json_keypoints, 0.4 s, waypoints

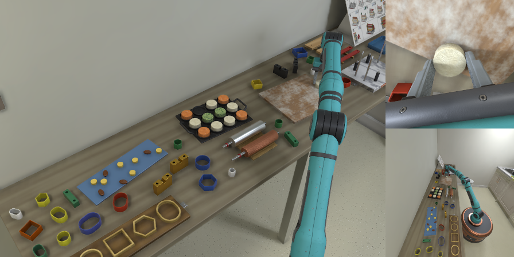R 296 -962 39, 0 0 -100, 98 21 0, 49. Camera 79 742 1181, 35 -65 -67, -88 -48 0
{"arm": {"points": [295.0, -961.8, 159.1, 261.7, -969.0, 39.0, 329.3, -954.6, 39.3]}}

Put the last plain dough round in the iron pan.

{"arm": {"points": [317.2, -939.1, 207.8, 284.3, -946.3, 87.7, 351.0, -932.1, 88.0]}}
